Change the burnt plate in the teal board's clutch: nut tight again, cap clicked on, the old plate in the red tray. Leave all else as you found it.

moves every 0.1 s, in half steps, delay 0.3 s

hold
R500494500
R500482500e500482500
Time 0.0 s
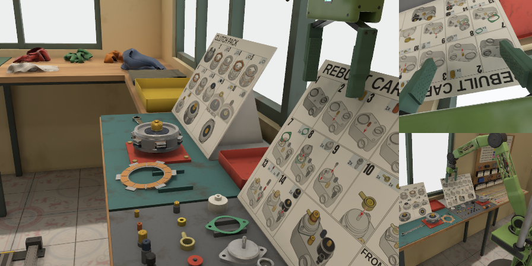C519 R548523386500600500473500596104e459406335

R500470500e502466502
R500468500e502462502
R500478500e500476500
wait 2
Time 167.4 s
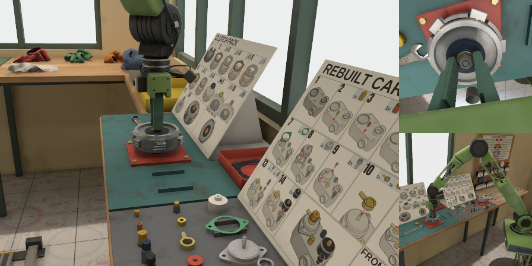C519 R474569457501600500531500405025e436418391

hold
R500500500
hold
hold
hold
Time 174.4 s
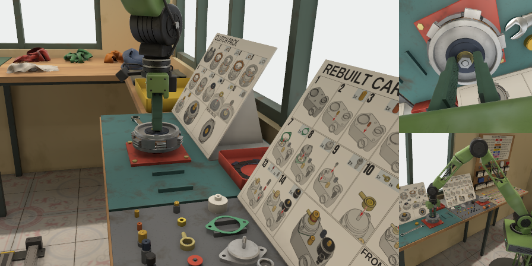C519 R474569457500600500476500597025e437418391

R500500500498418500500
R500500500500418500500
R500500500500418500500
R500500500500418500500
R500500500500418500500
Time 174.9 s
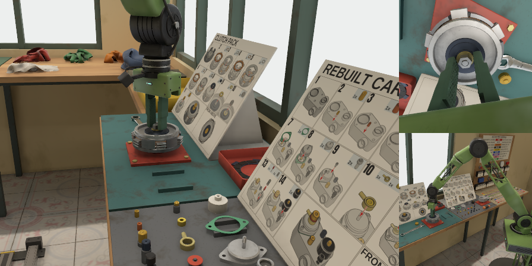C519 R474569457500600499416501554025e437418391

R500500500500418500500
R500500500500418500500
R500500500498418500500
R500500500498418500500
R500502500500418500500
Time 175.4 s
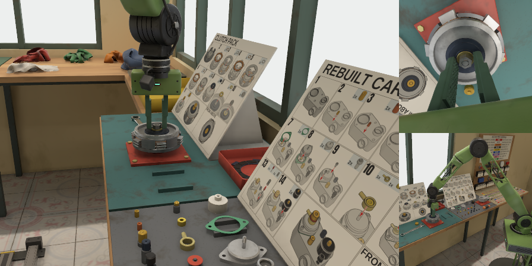C519 R474569457501600500402501480025e437418391

R500500500500418500500
R500498500500418500500
R500500500500418500500
R502500498500418500500
R500500500500418500500
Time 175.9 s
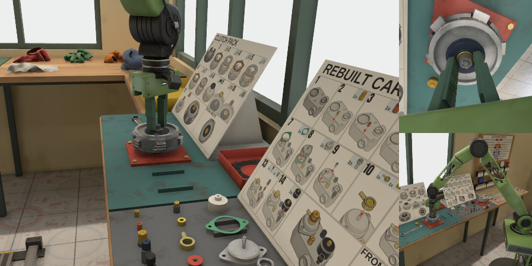C519 R474569457501600500443500418025e436418391

R500500500500420500500
R500500500498434500500
R500500500498450500500
R500500502500472500500
R500500500
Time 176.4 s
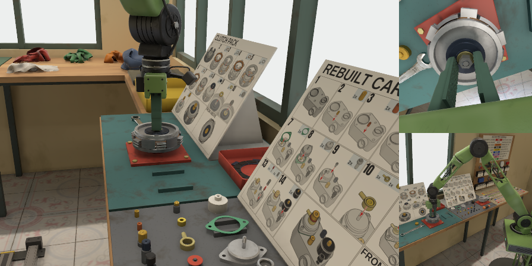C519 R474569457501600500514500401025e436418391

hold
R500500500500500500475
R500500500
hold
hold
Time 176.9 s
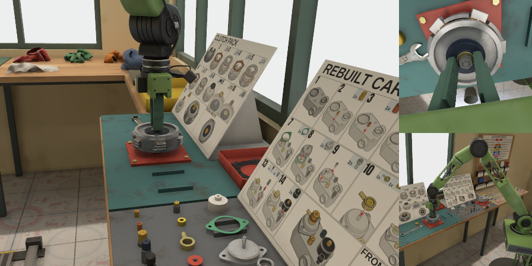C519 R474569457501600500531500405025e436418391

hold
hold
R500500500500504500500
R500500500500520500500
R500500500500538500500
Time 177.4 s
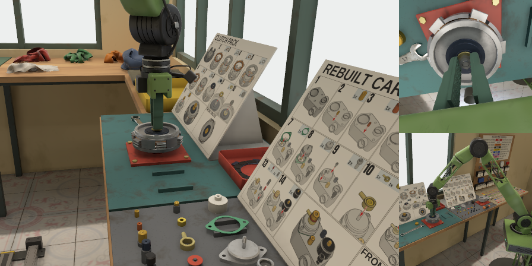C519 R474569457501600500531499405016e437418391

R500500500500558500500
R500500500500572500500
R500500500500580500500
R500500502500582500500
R500500502502580500500
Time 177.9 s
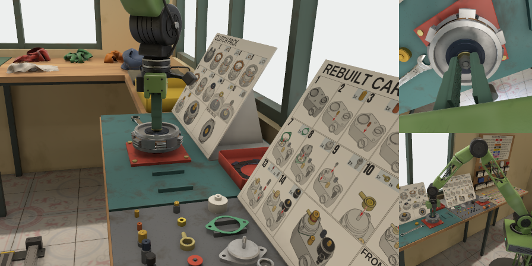C519 R474569457501600500498500400015e437418391

R500500502502580500500
R500500502500582500500
R500500502500582500500
R500500502500580498500
R500500502500580498500
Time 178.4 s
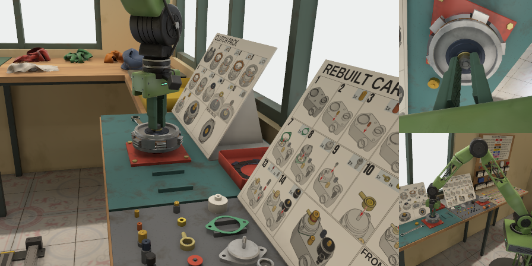C519 R474569456500600499430500428015e437418391

R500500502502580500500
R500500502502582500500
R500500502502582500500
R500500502500580500500
R500500502500580498500
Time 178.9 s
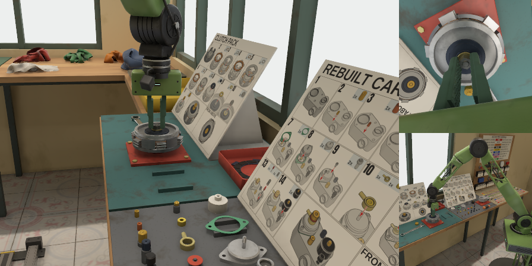C519 R474569456500600499400500495015e437418391

R500500502500582498500
R500500502502582500500
R502500502502580500500
R502500502500580498500
R502500502500582498500
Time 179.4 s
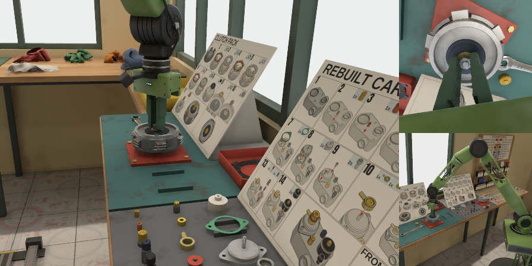C519 R474569456500600499424500565015e437418391

R502500502502582498500
R502500502502582498500
R502500502500582498500
R502500502500582500500
R502500502502582498500
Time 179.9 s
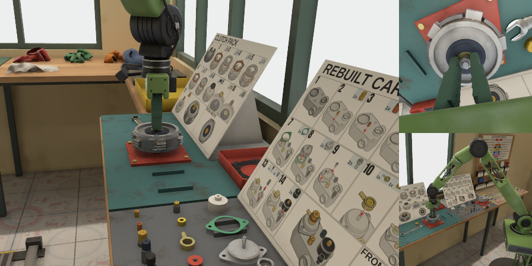C519 R473569457500600499489501599015e437418391

R502500500502580498500
R502500500500568500500
R502500500500550500500
R502500500500528498500
hold
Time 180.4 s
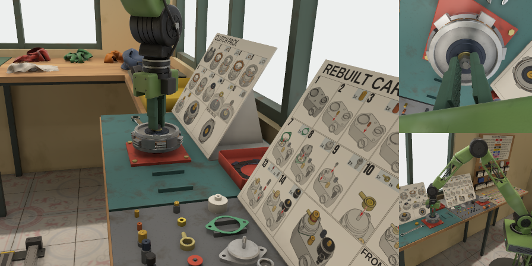C519 R474569457500600500559500581015e437418391

R502500500500504500500
hold
hold
R502500500500502500510
R502500500500502500508
R500500500
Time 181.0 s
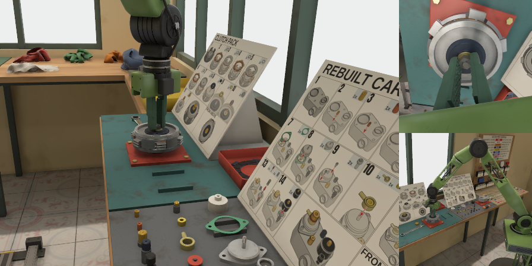C519 R474569457500600499572501570015e437419391

hold
R500498500
R500488500
R498478504
R495472514502502500500
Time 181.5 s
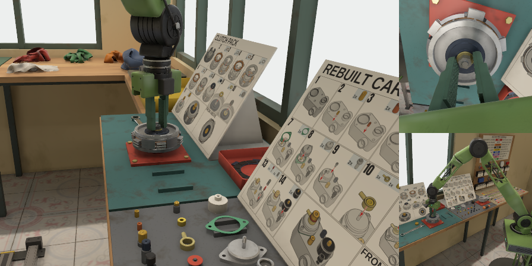C519 R474569457500600499572501569024e437419391

R491474528502506500530
R484486547500512500500
R477504567500516500500
R472516588500518500500
R469516596500520500500
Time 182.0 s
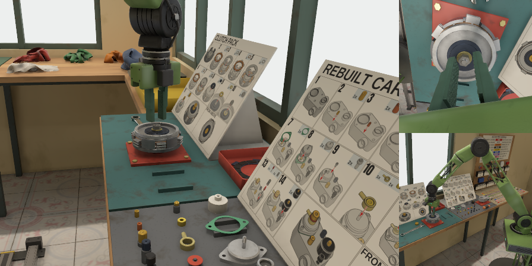C519 R473564460500600500574500568025e435417390

R465518602500522500500
R467518600500524500500
R471518590502522500500
R474514575502518500500
R483510553502512500500
